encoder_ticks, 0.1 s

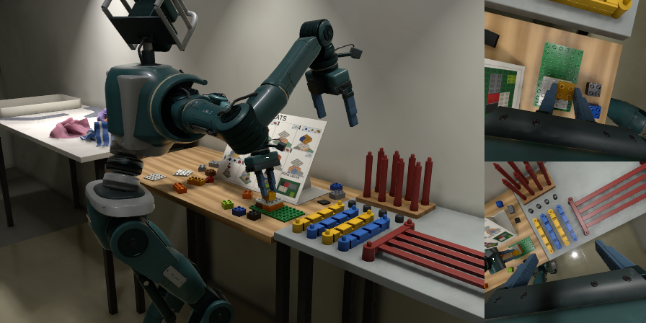R joints 109 93 -70 110 -83 108 -162, 348 -470 365, 34 0 -94, 0 -100 0, 110. L joints 75 2 -95 96 68 -69 20, 354 -145 68, 7 -31 -95, -97 -23 1, 30. Torso joints 338. Base. Camera -401 -1376 584, 45 85 -28, 88 -47 -1
3286,3110,1249,3305,1101,3274,207,110,2897,2071,970,3143,2825,1266,2274,30,338,0,0,2048

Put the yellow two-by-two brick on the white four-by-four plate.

3286,3110,1249,3305,1101,3274,207,110,2894,2070,968,3141,2821,1267,2280,1,338,0,0,2048
